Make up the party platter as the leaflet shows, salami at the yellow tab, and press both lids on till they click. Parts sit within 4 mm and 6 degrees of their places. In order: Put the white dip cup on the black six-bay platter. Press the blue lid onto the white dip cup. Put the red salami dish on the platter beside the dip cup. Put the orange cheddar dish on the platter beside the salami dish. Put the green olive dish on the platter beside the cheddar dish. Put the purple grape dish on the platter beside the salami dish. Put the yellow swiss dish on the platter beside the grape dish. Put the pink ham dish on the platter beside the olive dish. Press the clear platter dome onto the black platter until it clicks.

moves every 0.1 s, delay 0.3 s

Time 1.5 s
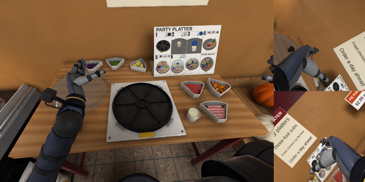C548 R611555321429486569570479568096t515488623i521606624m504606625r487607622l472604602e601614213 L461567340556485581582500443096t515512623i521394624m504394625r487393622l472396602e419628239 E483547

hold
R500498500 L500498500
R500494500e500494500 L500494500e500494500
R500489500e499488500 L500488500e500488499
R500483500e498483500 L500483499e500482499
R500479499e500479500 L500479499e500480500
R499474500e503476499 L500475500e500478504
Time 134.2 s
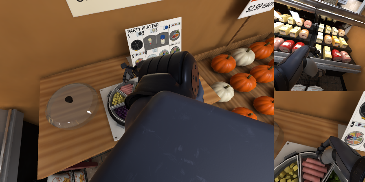C559 R484656363460588474473516595000t515538623i521549625m507551623r490543556l478542551e567618295 L365622188449564557574500567052t515487624i524420625m506420625r490460566l478461560e453589111 E432558

R499483503502500501500
R499487502
R500492501
R500496501
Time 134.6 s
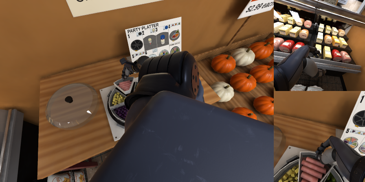C559 R484647365459588477473512596000t516538623i521550625m506550623r490543556l478542551e568617297 L365622188449564557574500567052t515487624i524420625m506420625r490460566l478461560e453589111 E432558

R500499500500500500500
R500500500
hold
hold
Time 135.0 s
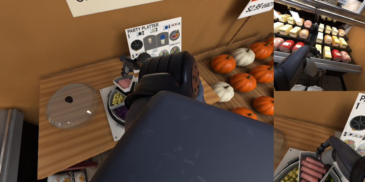C559 R483644365458588478473511596000t516538623i521550625m506550623r490543556l478542551e568617298 L365622188449564557574500567052t515487624i524420625m506420625r490460566l478461560e453589111 E432558

R500500500501499502500t507532483i498484492m498486491
R500500500503496504500
R501499499505493506500
R501499499506492508500i496487493
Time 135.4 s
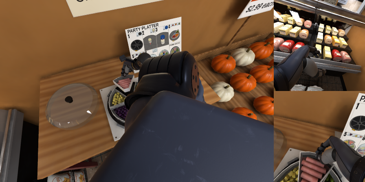C559 R483644365457588478472510596000t516538623i522550625m506550623r490543556l478542551e568617297 L365622188449564557574500567052t515487624i524420625m506420625r490460566l478461560e453589111 E432558

R501499500505493508500
R501499501503496505500
R500500500501498502500t506532483i497485492
hold
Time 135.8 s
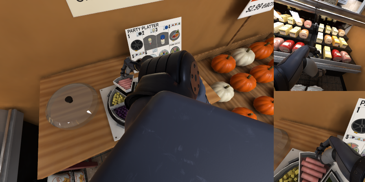C559 R483644365450585480462499592000t516538623i522550625m506550623r490543556l478542551e572615295 L365622188449564557574500567052t515487624i524420625m506420625r490460566l478461560e453589111 E432558

hold
R500499500
R501500500
R501504499502500501500
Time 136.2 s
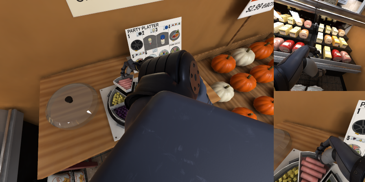C559 R483644365449584480460497592000t516539623i522550624m506550623r490543556l478542551e572614294 L365622188449564557574500567052t515487624i524420625m506420625r490460566l478461560e453589111 E432558

R501509498503500501500
R502515496505500501500
R503519494507500501500
R503516492505500501500
R504510491503500501500
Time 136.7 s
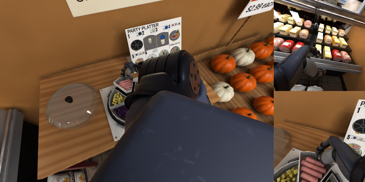C559 R484648364448584484460492591000t516539623i522550624m506550623r490543556l478542551e572615290 L365622188449564557574500567052t515487624i524420625m506420625r490460566l478461560e453589111 E432558

R503505493
R502502495
R501503498498500499500
R500505501495500498500
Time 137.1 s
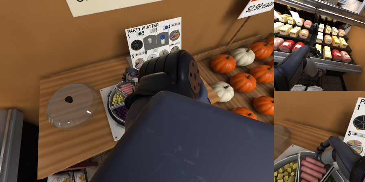C559 R485653361447584489460486591000t516539623i522550624m506550623r490543556l478542551e573615284 L365622188449564557574500567052t515487624i524420625m506420625r490460566l478461560e453589111 E432558

R498505505494500497500
R498505506494500497500t505532483i497486493
R498505504495500498500
R499506502494500498500
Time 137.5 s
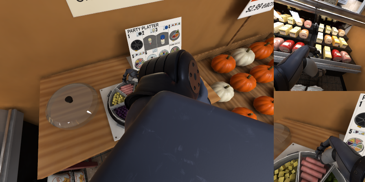C559 R485656361449585484460493591000t516539623i522550624m506550623r490543556l478542551e572615287 L365622188449564557574500567052t515487624i524420625m506420625r490460566l478461560e453589111 E432558

R500505501495500498500
R500504501496500498500i496487494
R500502500
R500500500499500499500
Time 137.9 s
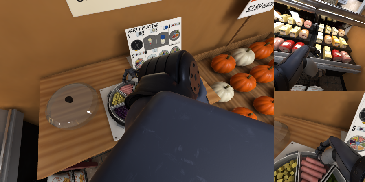C559 R484658362452585478460501592000t516539623i523550624m506550623r490543556l478542551e571616291 L365622188449564557574500567052t515487624i524420625m506420625r490460566l478461560e453589111 E432558

R500500499i498483491m499487492
Ri499482491
Rt503524489i499485493m499490494
Rt501509497i497496498m501496498
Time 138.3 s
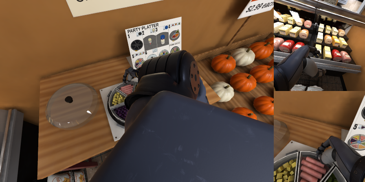C559 R484659362453585476460504591000t516539623i521550625m506550623r490543556l478542551e571616292 L365622188449564557574500567052t515487624i524420625m506420625r490460566l478461560e453589111 E432558

R500499500t500499500i498501500m502501500
Rt501498500i501503500m503502500
Rm501503500
hold
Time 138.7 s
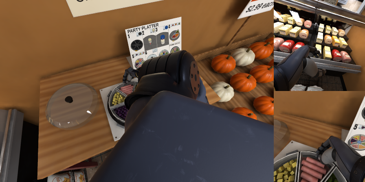C559 R484659362453585476460504591000t515537624i520551625m505550623r490543556l478542551e571616292 L365622188449564557574500567052t515487624i524420625m506420625r490460566l478461560e453589111 E432558

Ri499501500
R500499500
R500495500
R501488501500501501500
R501474501499502502500i500501500m500501500r500500501
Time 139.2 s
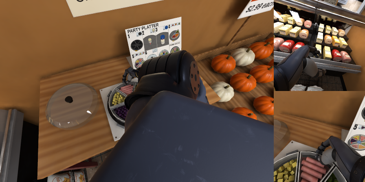C559 R484659362453585476460504591002t515536623i519553625m506553623r490543556l478542551e571616292 L365622188449564557574500567052t515487624i524420625m506420625r490460566l478461560e453589111 E432558

R501461501499505504500i501503501m500503501r500499502l500499501
R500451503498510509500t500500501i503504501m500504502r500498506l501498505
R500448505497515513500i504503501r500499504l500498504
R501453506498519515500i503502500r500499506l501498506e491508481
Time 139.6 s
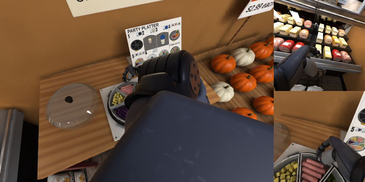C559 R484650363451584476462504592003t515536623i519554625m506554623r490543556l478542551e572615292 L365622188449564557574500567052t515487624i524420625m506420625r490460566l478461560e453589111 E432558

R501463505499519516500m500501500r500499505e495505481
R500476504500514513500l501500504e499501486
R500487503500509508500r500500502l500500502e499500492
R500494501l500500501
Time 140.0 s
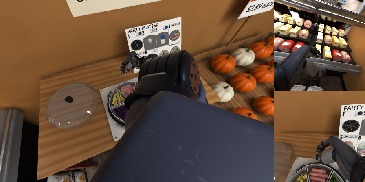C559 R484628365431571489485501599006t515536624i523558625m506557625r490541563l478539557e570617285 L365622188449564557574500567052t515487624i524420625m506420625r490460566l478461560e453589111 E432558

hold
hold
Ri501500500 B500500499
B500500492
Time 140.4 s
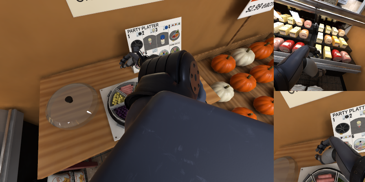C559 R484623366423564497497500600007t515536624i523558625m506558625r490540566l478539559e570617283 L365622188449564557574500567052t515487624i524420625m506420625r490460566l478461560e453589111 E432558

B500500480
R501500501 L500500501 B500500465
L500500502 B500500452
R501501501 B500500441
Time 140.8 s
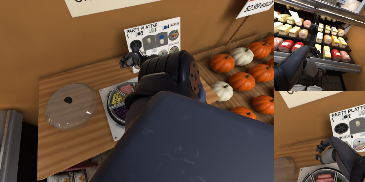C559 R484623366423564497496500600007t515536624i524558625m506558625r490540566l479539559e570617283 L365622188449564557574500567052t515487624i524420625m506420625r490460566l478461560e453589111 E433558

L500499501 B500500434
R501500500500501500500 L500499501 B500500430
B500500428
B500500430
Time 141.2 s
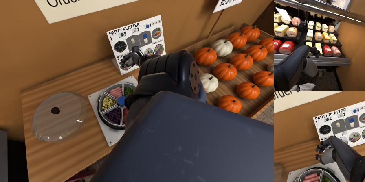C559 R484623367423564497496500600007t515536624i524558625m506558625r490540566l479539559e570617283 L365622189449564557574500567052t515487624i524420625m506420625r490460566l478461560e453589111 E432558

B500500436
B500500444
B500500454
L500500499 B500500466
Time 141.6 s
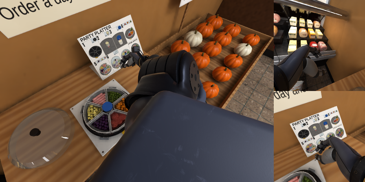C559 R484623367423564498497500600007t515536624i524558625m506558625r490540566l479539559e570617282 L365622189449564557574500567052t515487624i524420625m506420625r490460566l478461560e453590112 E432558

R499500499 B500500481
L500500498
R498500500500499500500
R499500500
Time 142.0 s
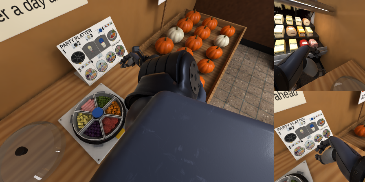C559 R484623366423564498497500600007t515536624i524558625m506558625r490540566l479539559e570617282 L365622189449564557574500567052t515487624i524420625m506420625r490460566l478461560e453590111 E432558

hold
R501500500
hold
hold
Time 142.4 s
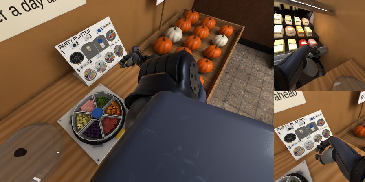C559 R484623366423564497496500600007t515536624i524558625m506558625r490540566l479539559e570617283 L365622188449564557574500567052t515487624i524420625m506420625r490460566l478461560e453589111 E432558

L501502506
L502504515500501500500
L504507528500502500500
L506510539500502500500
L507512548500503500500e491537536
